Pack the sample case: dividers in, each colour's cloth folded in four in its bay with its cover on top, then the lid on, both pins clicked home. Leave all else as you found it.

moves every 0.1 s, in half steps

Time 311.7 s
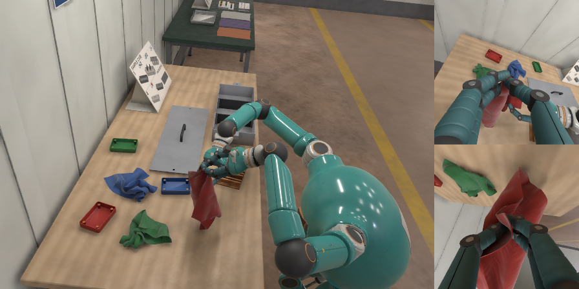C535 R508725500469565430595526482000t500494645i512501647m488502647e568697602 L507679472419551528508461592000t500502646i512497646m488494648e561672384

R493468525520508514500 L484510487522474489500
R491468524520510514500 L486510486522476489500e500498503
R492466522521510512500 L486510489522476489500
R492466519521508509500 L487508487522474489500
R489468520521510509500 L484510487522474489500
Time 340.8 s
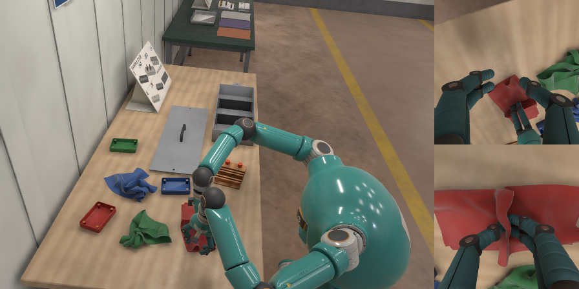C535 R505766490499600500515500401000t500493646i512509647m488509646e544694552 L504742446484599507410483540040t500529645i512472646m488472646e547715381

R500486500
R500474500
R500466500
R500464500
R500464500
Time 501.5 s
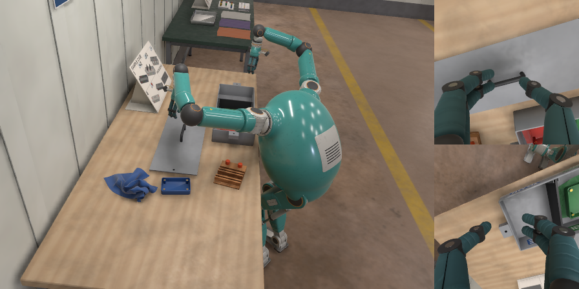C535 R573719758500600499461499408050t500466645i512533646m488533647e644684761 L466736642493600504540499592040t500529645i512472647m488473646e491693569

L424512441499522502500
L424512441499522502500
L424510441500520500500
L424510441500520500500
L425510439500522503500
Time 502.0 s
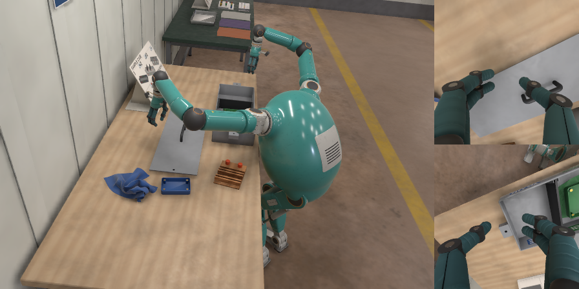C535 R573719758500600499461499408050t500466645i512533646m488533647e644684761 L445739626494600505557499582040t500529645i512472647m488473646e494694563

L424510441500522503500
L424510441499520502500
L424512441499520502500
L424512441499522502500
L429510442499520502500
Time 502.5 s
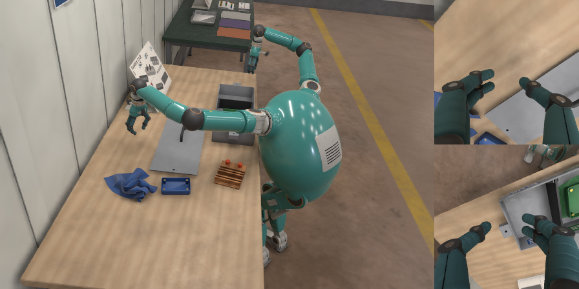C535 R573719758500600500461499408050t500466645i512533646m488533647e644684761 L424742609495600507573499569040t500529645i512472647m488473646e491696567

L447506457499514502500e484502529
L466504475500510500500
L485500490
hold
L500500500
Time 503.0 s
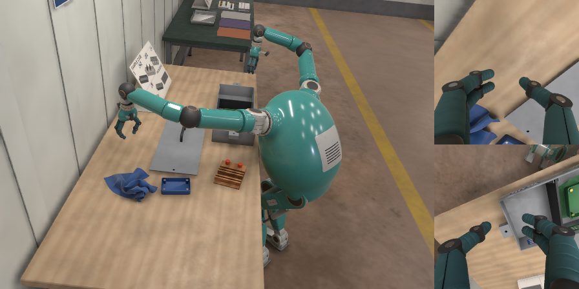C535 R573719758500600499461499408050t500466645i512533646m488533647e644684761 L416743602496600507578499563040t500529645i512472647m488473646e488697572

hold
hold
B498503500
B494507499
B489513498
B485518498
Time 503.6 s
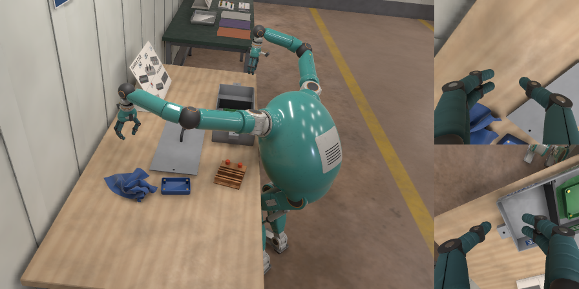C535 R573720755500600499460499408050t500466645i512533646m488533647e644684757 L416743600495600507578500562040t500529645i512472647m488473646e488697568

B482522498
B479526497
B476530497
B474532497
B473534496
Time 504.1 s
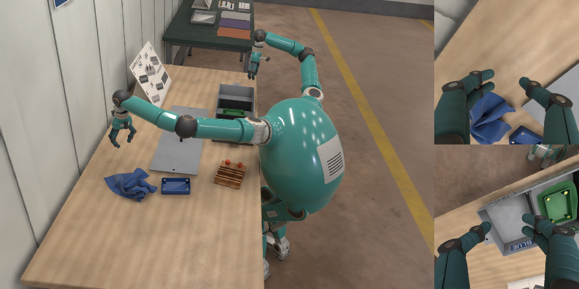C535 R572719736500600499459499409050t500466645i512533646m488533647e643684738 L413743582495600507579499562040t500529645i512472647m488473646e485697551

B471536496
B471536496
B471536496
B472535496
B473533496
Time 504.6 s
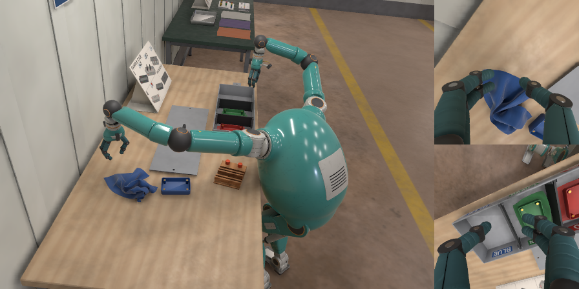C535 R571719711500600500458500409050t500466645i512533646m488533647e642684712 L410743560495600507580499560040t500529645i512472647m488473646e481697527

B475531497
B477528497
B480524497
B484519498
B488515498
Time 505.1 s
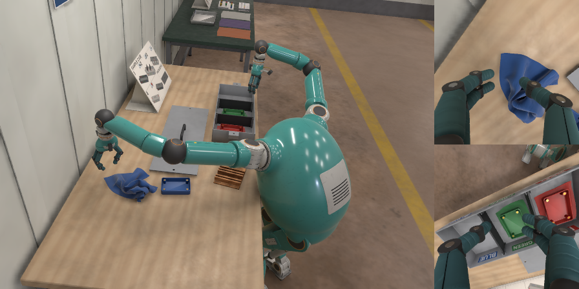C535 R569719693500600500457500410050t500466645i512533646m488533647e641684693 L407743543495600507580499560040t500529645i512472647m488473646e478697510

B492510499
B496505499
hold
hold
hold
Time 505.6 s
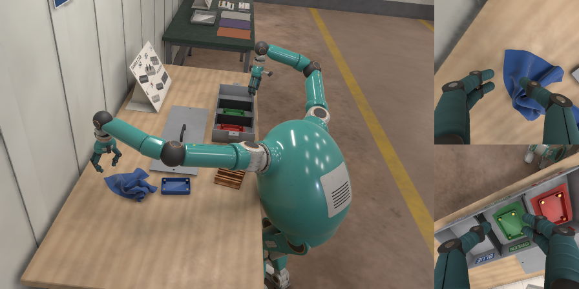C535 R569719690500600499457499410050t500466645i512533646m488533647e641684690 L406743541495600507581499559040t500529645i512472647m488473646e477697507

hold
hold
L497506503498502499500
L494514508497504497500
L487528516494506498500
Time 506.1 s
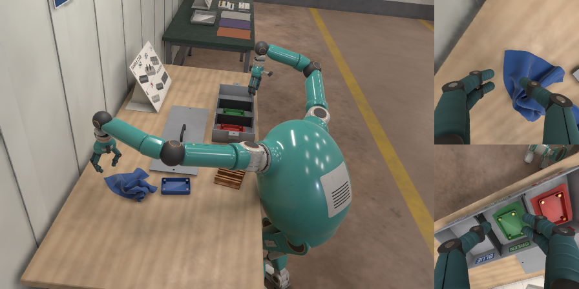C535 R569719690500600499457499410050t500466645i512533646m488533647e641684690 L406745542497600506581499558040t500529645i512472647m488473646e476697509

L482540519493508497500
L482546519493508497500
L486546517493506497500
L491548511497504497500
L496548505498502499500
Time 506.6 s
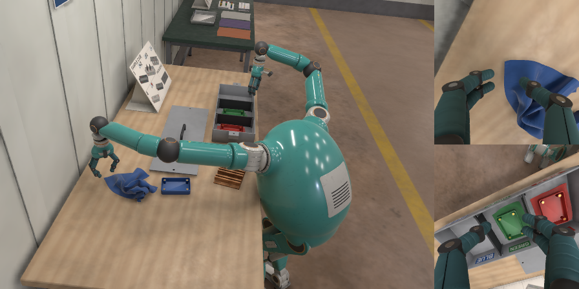C535 R569719690500600499457499410050t500466645i512533646m488533647e641684690 L402757546500600501585500553040t500529645i512472647m488473646e472702519

L498536499
L500522500
L500510500
hold
hold
